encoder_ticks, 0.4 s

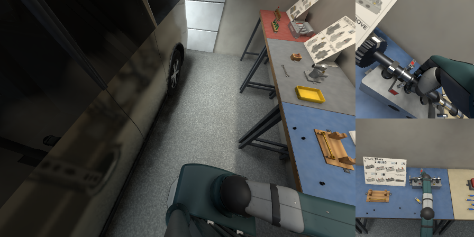R joints 94 53 55 33 0, 24 -762 114, 0 -3 -100, -7 -100 3, 5, tips 15 32 124, 17 60 125, 6 45 62. Torso joints 602. Base. Camera 7 188 680, 52 14 -84, 26 -97 0
3116,2653,2679,2421,2047,5,15,32,124,17,60,125,6,45,62,602,0,0,2048

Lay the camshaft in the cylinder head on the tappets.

3115,2653,2689,2409,2049,0,18,60,112,21,30,110,6,45,62,602,0,0,2048
